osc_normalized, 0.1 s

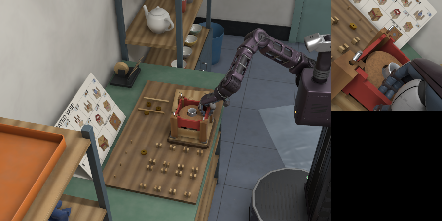R 530 93 152, 3 0 -100, 99 -10 3, 14, tips 12 26 105, 20 52 105, 6 53 106, -9 34 54, -18 33 48. Base. Camera 464 1537 1468, 13 -73 -67, -99 -14 -4

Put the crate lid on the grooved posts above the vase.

[0.002, -0.001, 0.073, 0.000, 0.000, 0.000, 0.64, 0.000, 0.000, 0.000, 0.000, 0.000, 0.000, 0.000, 0.000, 0.000, 0.000, 0.000, 0.000, 0.000, 0.000, 0.000, 0.000, 0.000, 0.000]
